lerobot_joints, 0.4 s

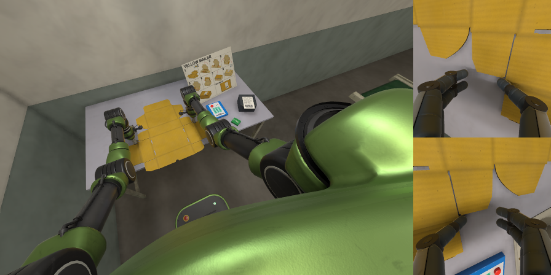R joints -3 41 47 1 -106 3, 712 -188 30, 38 0 -93, 93 0 38, 52, tips 0 -36 146, 12 33 147, -12 33 147. L joints -1 40 48 0 -106 1, 712 211 30, 38 0 -92, -92 0 -38, 51, tips 0 35 146, 12 -33 147, -12 -33 147. Torso joints 612. Base. Camera 91 -27 821, 45 -21 -87, -42 -91 0
{"right_j1.pos": -3.1, "right_j2.pos": 40.6, "right_j3.pos": 47.3, "right_j4.pos": 0.8, "right_j5.pos": -105.7, "right_j6.pos": 3.1, "right_grip.pos": 41, "right_thumb_x.pos": 0.0, "right_thumb_y.pos": -35.9, "right_thumb_z.pos": 145.6, "right_index_x.pos": 11.5, "right_index_y.pos": 32.8, "right_index_z.pos": 146.6, "right_middle_x.pos": -11.5, "right_middle_y.pos": 32.8, "right_middle_z.pos": 146.6, "left_j1.pos": -0.9, "left_j2.pos": 40.1, "left_j3.pos": 48.3, "left_j4.pos": 0.3, "left_j5.pos": -105.9, "left_j6.pos": 0.6, "left_grip.pos": 40, "left_thumb_x.pos": 0.0, "left_thumb_y.pos": 35.3, "left_thumb_z.pos": 145.7, "left_index_x.pos": 11.5, "left_index_y.pos": -32.8, "left_index_z.pos": 146.7, "left_middle_x.pos": -11.5, "left_middle_y.pos": -32.8, "left_middle_z.pos": 146.7, "t1.pos": 611.6, "forward.pos": 0.0, "left.pos": 0.0, "turn_left.pos": 0.0}

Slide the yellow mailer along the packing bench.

{"right_j1.pos": -3.1, "right_j2.pos": 41.7, "right_j3.pos": 44.0, "right_j4.pos": 0.8, "right_j5.pos": -103.9, "right_j6.pos": 3.1, "right_grip.pos": 51, "right_thumb_x.pos": 0.0, "right_thumb_y.pos": -47.8, "right_thumb_z.pos": 146.5, "right_index_x.pos": 11.5, "right_index_y.pos": 32.4, "right_index_z.pos": 146.5, "right_middle_x.pos": -11.5, "right_middle_y.pos": 32.4, "right_middle_z.pos": 146.5, "left_j1.pos": -0.9, "left_j2.pos": 41.1, "left_j3.pos": 45.1, "left_j4.pos": 0.2, "left_j5.pos": -104.2, "left_j6.pos": 0.6, "left_grip.pos": 50, "left_thumb_x.pos": 0.0, "left_thumb_y.pos": 45.7, "left_thumb_z.pos": 146.9, "left_index_x.pos": 11.5, "left_index_y.pos": -32.6, "left_index_z.pos": 146.8, "left_middle_x.pos": -11.5, "left_middle_y.pos": -32.6, "left_middle_z.pos": 146.8, "t1.pos": 610.9, "forward.pos": -72.2, "left.pos": 32.9, "turn_left.pos": -1.4}
